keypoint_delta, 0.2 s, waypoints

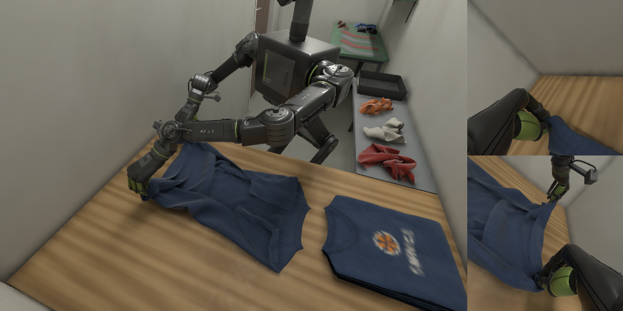R -180 608 773, -3 100 -3, -55 -5 -83, 0, tips 14 41 124, 17 55 125, 4 52 125, -12 48 122, -28 50 109. L -287 580 460, -15 98 -11, 81 19 56, 0, tips 13 -41 125, 21 -50 126, 4 -52 126, -13 -47 121, -27 -49 109. Base. Camera 675, 1 69 73, 100 -2 0

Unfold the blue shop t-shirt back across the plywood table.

R488510505499499499499499499t506535481i503481492m502491495r500500500l500499500 L486517505506501502500500496t507463480i497521489m501511494r500500500l500500500 B500500500
